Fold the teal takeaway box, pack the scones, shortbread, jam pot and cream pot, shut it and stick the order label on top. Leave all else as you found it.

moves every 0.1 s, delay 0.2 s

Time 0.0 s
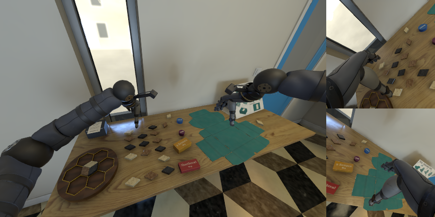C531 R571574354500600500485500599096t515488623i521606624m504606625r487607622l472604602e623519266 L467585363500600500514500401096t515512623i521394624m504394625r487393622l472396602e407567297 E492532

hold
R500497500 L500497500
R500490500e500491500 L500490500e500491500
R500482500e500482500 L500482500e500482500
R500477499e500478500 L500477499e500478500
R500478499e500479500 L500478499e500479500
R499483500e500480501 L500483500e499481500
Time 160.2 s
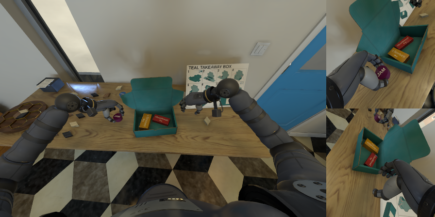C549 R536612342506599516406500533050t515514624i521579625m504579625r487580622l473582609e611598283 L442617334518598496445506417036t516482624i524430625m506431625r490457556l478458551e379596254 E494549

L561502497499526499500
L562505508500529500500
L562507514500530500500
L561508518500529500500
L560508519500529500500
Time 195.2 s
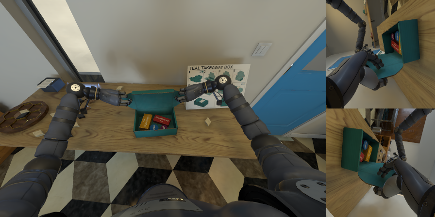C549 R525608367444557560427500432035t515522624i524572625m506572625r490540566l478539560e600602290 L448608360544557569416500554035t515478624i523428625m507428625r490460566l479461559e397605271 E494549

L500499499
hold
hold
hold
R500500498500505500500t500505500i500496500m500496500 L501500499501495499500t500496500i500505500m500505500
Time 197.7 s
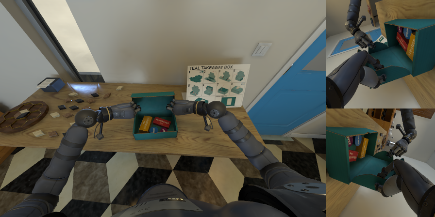C549 R514609351467544583407500463007t516532623i522548623m506561622r490540561l479539555e604614269 L462609346519544588402500520004t516467623i523452624m506444623r490460560l479459554e400619247 E494549

Rt500513497i498492498m500497500r500501497l500500498 Lt501486496m500502500
R499501499i498492497m500497500l500501498 L501502500r499499499l500499499
R498506493501499501500t501514496i498491496m500497500 L501506494501503500500
R497510486503499501500t501516495r499501499l500501499 L501511488503505500500r500499499l500500499
R498514483504497500500l500501499 L501514485505506501500
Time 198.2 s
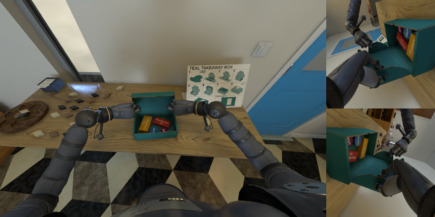C549 R514609350466544584407500463004t516531624i523546624m506556622r491541557l479540552e604614269 L462609345519543588402501521002t516468623i523453624m506448622r490459557l478458552e400619246 E494549

R499516484505494499500r499502499 L501516486506507502500
R499517486506493498500l500501499e508498484 L502517488507507503500t502487496i498509496r499499499e499502482
R500517488508493498500 L502517490507507503500e501503483
R500518489509493498500t504517495 L502517491508506503500
R499519490509493498500 L502518492508506503500
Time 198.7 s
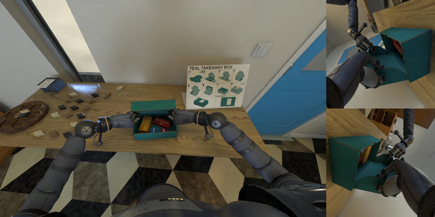C549 R514615342461534585410505457005t514530624i525546624m506554622r490543556l478541551e608614260 L463615338527533590405494530003t514468623i524453625m506448622r490458556l478458551e397620236 E494549

R499519492508493499500 L502518493508506502500
R499518493507494499500 L501517495507506502500t504485496i496510496
R498513496504496498500t506518495i495490496 L502511498504505502500
Lt505485496i495512495
hold
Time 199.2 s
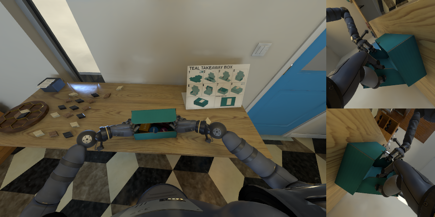C549 R515622338454520587414515451006t514529624i525546624m506554622r490543556l478542551e612612253 L462622334533520592408485536005t514469623i525451625m506448622r489457556l478458551e398620228 E494549

Rt508520495
hold
Rt507515497i496493497
R499505499498495500500t502505499i499498499 Lt506483495
R501506498498492500500t499500500i501501501m500501500
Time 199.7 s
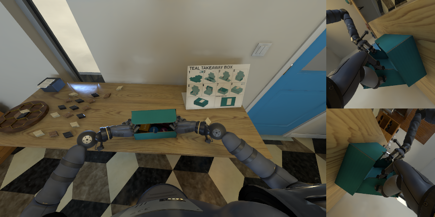C549 R515622338454519587414516451008t514527624i525546624m506554622r490543556l478542551e612612253 L463622334533520592408484537005t514471624i525453625m506448622r489457556l478458551e398620227 E494549

R503506498499491499500t500499499i501503501m500502500
R505505498500491499500t501499499i501504501m500504500 L503502501
R505504498500491500500t501499499i500505501m500505500 Lt507483495i495512494
R505502495500492500500t502492500i501519501m500514502r500500503l500499504
R506499486499496500500t503483500i501526501m500522503r500499504l500499503 Li497511495
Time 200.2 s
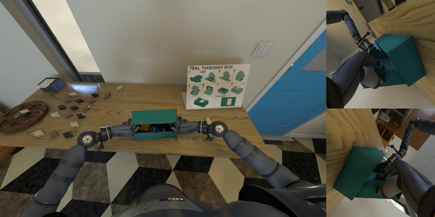C549 R516625336443520580421516440015t513523624i525549625m506557622r490543556l478542551e613611253 L463623334534520592408484537005t515470624i524453625m506448622r489457556l478458551e398621227 E494549

R509497478498501500500t502483500i499529500m500522502r500498507l501498505e517485485 L501501500499501500500i502507497
R519496479497505499500t501492500i499519499r500499504l500500503e522479479
R529493488496508499500t500501500i498510499r500501503l500501503e523475479
R533484498490511499500r500500502l500500502e527464491 L501502500t504485496i499510496
R532473507482513499500r500500502e531449508
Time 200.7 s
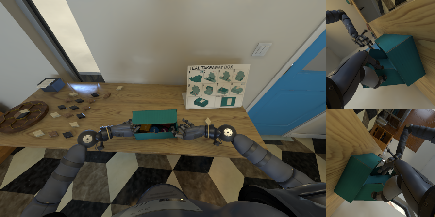C549 R523623327443523579422514440062t515506624i525582625m506583625r490541562l478540556e619605248 L463623334534520592409485537003t517469623i522453624m506448622r489457556l478458551e398621228 E494549

R528463511476513498500 Lt503485496i496511495
R524457513473514498500r500499501l501500501
R519457513471515498500
R514460512471515499500r500499501l501500501
R502467509474516500500l500499501e493506525 Li501510496
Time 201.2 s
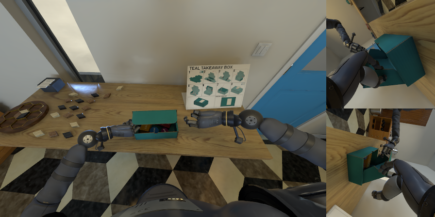C549 R539607331464556574409497458060t515509624i524584625m506584625r490541565l478540558e634577252 L463623334534520592409485537004t516469624i520453624m506448622r489457556l478458551e398621227 E494549

R489474507477518500500l500499501
R477478506477520500500
R468480505477522500500 Lt502485495i495511495
R462481504477523500500
R461481504477523500500
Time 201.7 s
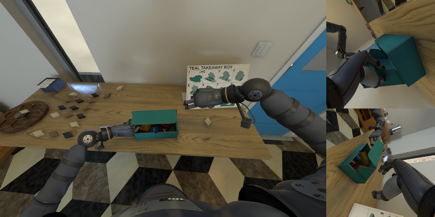C549 R535592334485586548401486494060t515509624i524584625m506584625r490540566l478539560e629578270 L463623334534520592408485537004t518470624i526453625m506448622r489457556l478458551e398621228 E494549

R462482504477524500500
R462484503478524500500
R459491501482526502500
R455501499489529504500
R452513496497530506500
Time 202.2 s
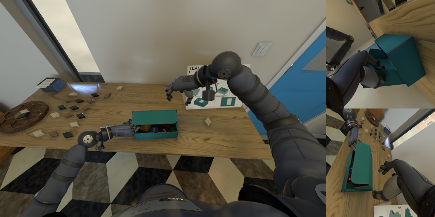C549 R515584335499599511410494542060t515509624i524584625m506584625r490540566l478539560e604581302 L463623334534520592408485537004t517470624i526454624m506448622r489457556l478458551e398621227 E494549

R451521493503531507500 Lt503484496i494511495
R457522493506527507500
R465518494506522506500
R479511496504514504500
R492504499
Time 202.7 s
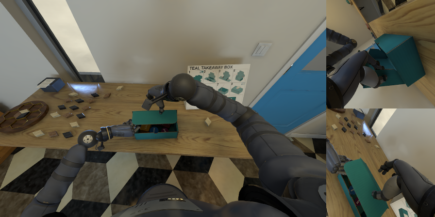C549 R490592332493599512445486582060t515509624i524584625m506584625r490540566l478539560e580587313 L463623334534520592408485537004t517470624i523453625m506448622r489457556l478458551e399621227 E494549

R500501500
hold
hold
R501505500501500501500
R502511499502501501500
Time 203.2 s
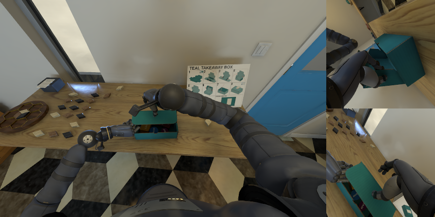C549 R486594331491598515452483586060t515509624i524584625m506584625r490540566l478539560e573589313 L463623334534520592408485537004t517470624i522453625m506448622r489457556l478458551e398621227 E494549

R503515499503502501500
R503515499503502502500
R502510499
hold
R500501500
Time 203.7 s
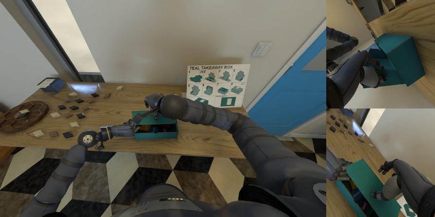C549 R488600331490598519455478586060t515509624i524584625m506584625r490540566l478539560e576593310 L463623334534520592409485537004t517470624i522453625m506448622r489457556l478458551e398621227 E494549

hold
hold
L499502499500504500500t503486496i498509496
L497503497500507500500t501494498i499504498
L496504496500508501500t500501500i499500500
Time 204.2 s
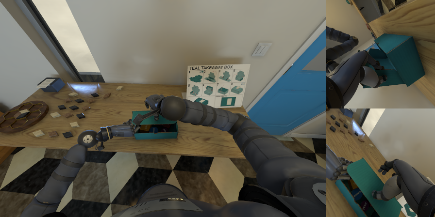C549 R488600331489598519455478586060t515509624i524584625m506584625r490540566l478539560e576594309 L463623334535520592409485538004t517470624i522453625m506448622r489457556l478458551e398621227 E494549

L495505496500509501500t500501500i500499500m500498500
L494504496500509500500t501501500i500496501m500496500
L494502495501508500500t501502499i500496500m500495500
L494499487499504500500t500507500i500485500m500489502r500502502l500501501
L493497479498500500500i501477499m500488502r500502506l501502505
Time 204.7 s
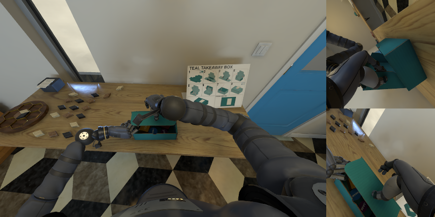C549 R488600331489598519455478586060t515509624i524584625m506584625r490540566l478539560e576594309 L462624331547520586415484550010t516473624i523451625m506445622r489457556l478458551e396619229 E494549

R500500499501500500500 L487496477498496500500t499502500i501481499m500490502r500501505l500501504
L480495482497493500500t499497500i501491499r500500503l500501503
R500500500 L472495490492492500500i500499500m500498501r500499504l501502503
L467495497487492500500l501501503
L469495501482492499500m500499501r500500502
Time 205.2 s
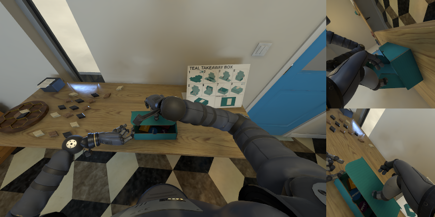C549 R488600331489597520455477586060t515509624i524584625m506584625r490540566l478539560e576594310 L454623322543524587413487547031t515477624i523430625m506432624r490459561l478460555e392615219 E494549

Rt500500501 L475494503478493498500r500500502l501500502
L481495510476494498500i500500501
L485497519475494499500r500501501l500500501
L491501534474494500500r500501501e499499553
L497504545473494501500e511506566
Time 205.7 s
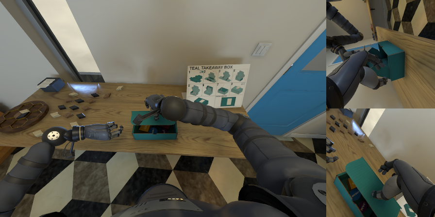C549 R488600331490597520455477586060t515510625i524584625m506584625r490540566l478539560e577594310 L440621324533556576407505536030t515476624i523430625m506430626r490459565l479462559e381604222 E494549

L501504544476495501500
Rt500500499 L501502536482496501500
R500500499t499500499 L501500520491498501500
hold
L500499499500500500500
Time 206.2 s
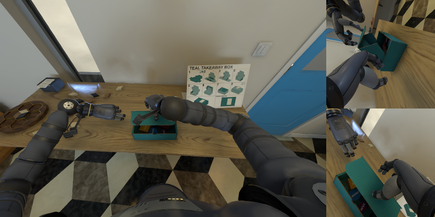C549 R488600331490597520455477586060t515509625i524584625m506584625r490540566l478539560e576594309 L438624343526583549404517523030t515476624i523431626m506430626r490460566l478461559e384604252 E494549

hold
hold
L504504518493498499500
L509507535486496499500
L513509544482496498500
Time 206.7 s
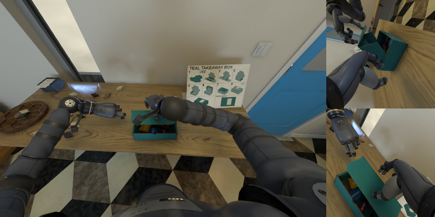C549 R487600331490597520455477586060t515509624i524584625m506584625r490540566l478539560e576594310 L438624344526584548404517523030t515476624i523431626m506430626r490460566l478461559e385603255 E494549

Rt501500500 L516511546480497498500
L521514540480498498500
L526518531481499499500
L532519520484501499500
L537516511488501499500
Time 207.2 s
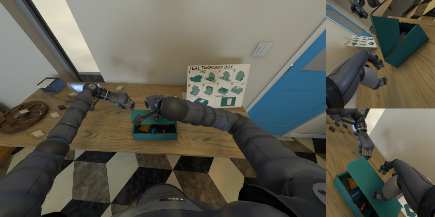C549 R487600331490597520455477586060t515509624i524584625m506584625r490540566l478539560e576594309 L447631365528595516404527510030t515476624i523431626m506430626r490460566l478461559e402598283 E494549

L539512503492501499500
L541506499496501500500
L542502497498501500500
Rt499500501 L542502496499502499500
R500504498502500501500 L532502493
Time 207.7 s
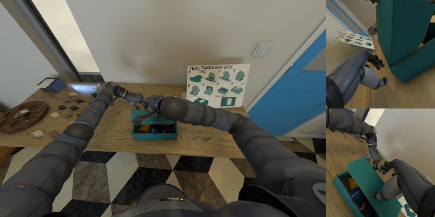C549 R487600331490597520455477586060t515509624i524584625m506584625r490540566l478539560e576594309 L468638369530595499405530507030t515476624i523431626m506430626r490460566l478461559e422592297 E494549

R499511494504501502500 L518501488
R498515490506502503500 L507500488
R498516489507502504500
R499517491507501504500t501503499i500497500m500498500 Li501500500
R500517495508501504500t501506499i500495500m500497500r500501498l501501498
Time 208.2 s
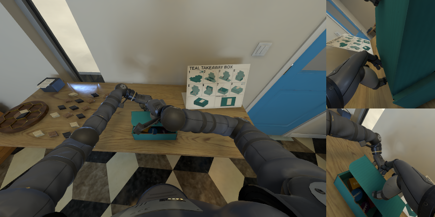C549 R487605328487595527457470585061t514509625i524585625m506584625r490540566l478539560e578597307 L480638364530595498405531508030t515476624i523431626m506430626r490460566l478461559e426598295 E494549

R501517497508500504500m500497500r500500497
R501517498508500504500t501507500i499494500m500496500r500500497l501500497
R501517501508500503500t500507500i499493500m500496500r500500497l500500498 L499500499
R501518506506500502500m500496500r500500497l500500498e511504491 Li501499499
R500519508t500504500i500495500m500498500l500500498
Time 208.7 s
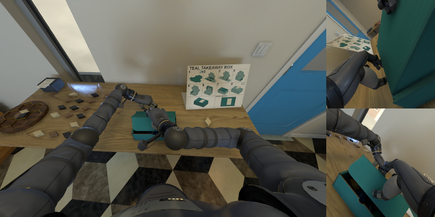C549 R487613327479588542461453580053t515513624i523582625m506579625r490540562l479540556e584605298 L480638364531595498405531508030t515476624i523431626m506430626r490460566l478461559e426598295 E494549

R500519507499500499500t500502500i500497500m500501500r500501498l500501498
R500519504497500499500t500501500i500498500r500501500l500501499
R500518501497500499500t499501500i500499500l501500501 Li501498501
R500514500t499501500r500500502l501499502
Ri500499500r500500502
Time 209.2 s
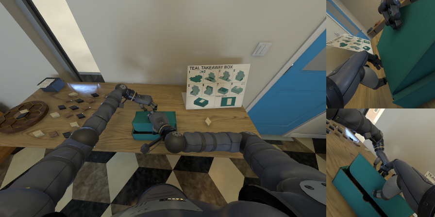C549 R487622329479589541462453580053t516511625i523580625m506578625r490541560l478541554e586606296 L480638364531595498405531508030t515476624i524431625m506430626r490460566l478461559e426598295 E494549

R500504501r500500502l500500502
Rr500500502
Rt498503499i500499500
Rm500501500r500500501l500499501
R500502501498500498500t498503500
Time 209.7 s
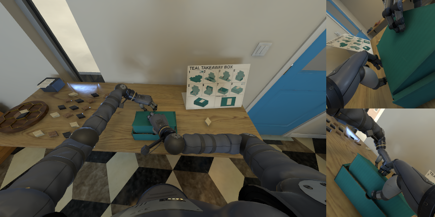C549 R487624328479589541462454580056t517509625i523580625m506579625r490541563l479540557e587608294 L480638364531595498405531508030t515476624i524431625m506430626r490460566l478461559e426598295 E494549

R501501499495500496500r500500501
R501499497493500496500m500499500
R501499496492500496500
R501499496492500496500e494494509
R501499495492500496500l501500501e494494509 Li500499500
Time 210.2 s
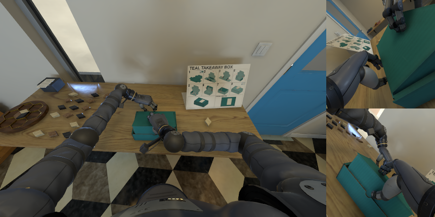C549 R487623327482592535460461583059t516508624i523582625m506581625r490541565l478539558e585607295 L480638364531595498405531508030t515476624i524431625m506430626r490460566l478461559e426598295 E494549

R500500495492500496500m500498500 Li499500500
R500502497493499496500t500501500 Li499501500
R499503498493499496500
R499503498492500496500t500498500i500502500m500503500r500500501l500500501
R500503498492500496500i500503500m500504500
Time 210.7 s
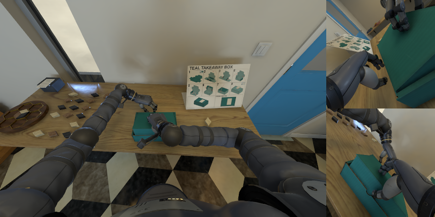C549 R488624325489597522457475587056t515511624i524582625m506582625r490541565l479539559e582605299 L480638364531595498405531508030t515476624i524430625m506430626r490460566l478461559e425598295 E494549

R500503499493500497500
R499504500493500497500m500502500
R499506500493500496500
R499507500493500496500i501500501m501501500
R499507500493500496500
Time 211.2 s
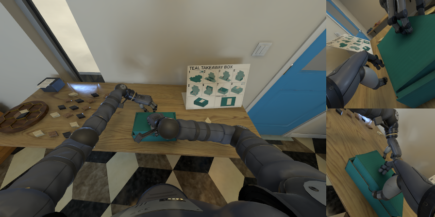C549 R488625323495600509456490589061t515509625i523585625m506585625r490541566l479539560e579604302 L480638364531595498405531508030t515476624i524431625m506430626r490460566l478461559e425598295 E494549

R499508500493500497500m501500500
R499509499493500497500m500499500
R499507499495500498500i500499500
hold
R500501500m499498500
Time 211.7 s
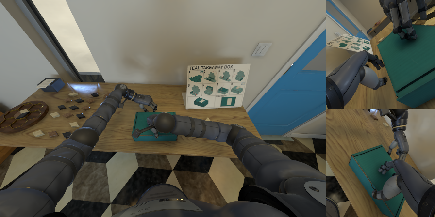C549 R487629323501600496456504590062t515509624i524586626m507586625r490541566l479539560e576604302 L480638364531595498405531508030t515476624i524431625m506430626r490460566l478461559e425598295 E494549

Ri500498499
Ri500500499 Li500501500m500501500
R501493500t500509500i500493500m500491500 L492496504t500496500i500505500m500505500
R501480501499499499500t500511500i500487500m500488500e497489509 L480491510
R505471505500493500500t500511500m500489500e505482512 L468484512500499499500t500499500i500501500m500501500
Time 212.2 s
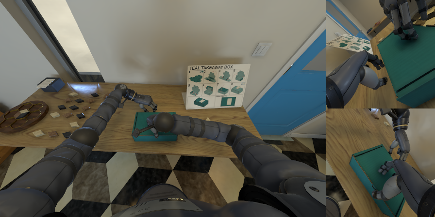C549 R488629322502600495456505590060t515510625i524584625m506584625r490541566l479539560e575604303 L480638364531595498405531508029t515475624i524431625m506431626r490460566l478461559e426598295 E494549

R513470510500484500500t501503500i500499500m500499500l500500499 L460480509501498498500t500495499i500502499m500503499r500500499
R521474515500476500500t501509498i500497499m500496499r500500498l500500498 L454475504503495496500t500498500i500501500m500501500r501500500e469494494
R527477518500470500500t500500499i500499500m500499500r500499500l501500500 L450471499504492495500t500495499i500503499m500503499r500500499e460499484
R529479519499467500500t500505499i500495499m500496499r500500499l500500499 L448470494504491496500t501490498i499506499m500506498r500500497l501499498
R529480520499466500500t500497501i500502501m500501501r500500501l500500501 L448470489503491498500t500501500i500499500m500499500r500500501l501500500
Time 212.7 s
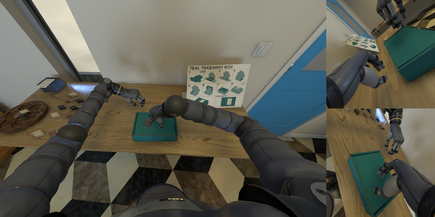C549 R494615327504600496433505574033t515524624i524572625m506572625r490541565l479539558e583595306 L459627368535594502406535504019t515470624i524436625m506436625r490460566l478461559e417592295 E494549

R526482519500469501500t500505500i500499500m500498500l500501500 L454470481502490503500t499504501
R521485515500475501500t500499501i500501501m500501501l500500501 L464471469500489511500r500500502
R514490509500483500500t500498500 L475474464498489515500
R506495503 L485480465498491515500
L492487476498495511500
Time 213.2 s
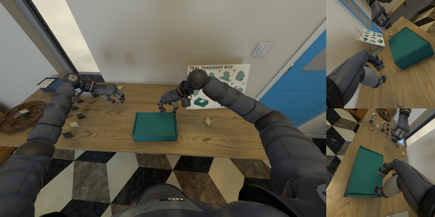C549 R508606337505600498404505529032t515525624i524571626m506571625r490540566l479539559e599583305 L435611358525596512405527487020t515470624i524436625m506436625r490460566l479461559e394593280 E494549

L497495490499498505500
R500501501
hold
hold
L500499499
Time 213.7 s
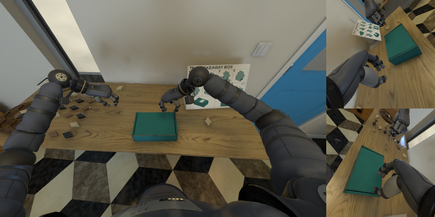C549 R509605338505600498403505525035t515522624i524572626m506572626r490540566l478539559e599582305 L431607350511599512403514479020t515470624i524435625m506435625r490460566l479461559e385591271 E494549

hold
R500500499 L500499500
L500499500
hold
hold
